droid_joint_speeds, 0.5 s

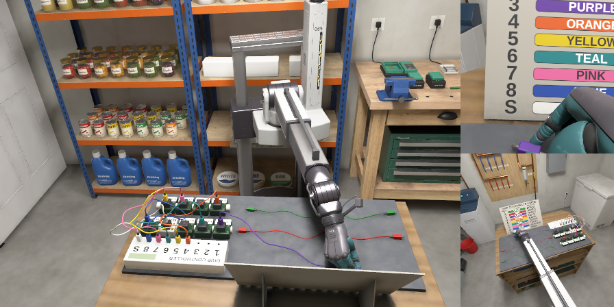R joints 2 90 265 10 -42 37, 955 32 26, 29 49 -82, 86 -51 0, 0, tips 15 40 121, 16 63 122, 6 33 78, -8 29 69, -17 30 59. Torso joints 555. Base. Camera 1678 -334 925, -84 4 -54, 9 99 -7

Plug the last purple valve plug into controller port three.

[0.02, 0.10, -0.013, -0.03, -0.12, 0.00, 1.00, 0.000, 0.000, 0.000, 0.000, 0.000, 0.000, 0.002, -0.002, -0.008, 0.000, 0.000, -0.005, -0.001, 0.002, -0.005, 0.000, 0.000, 0.000, 0.000]
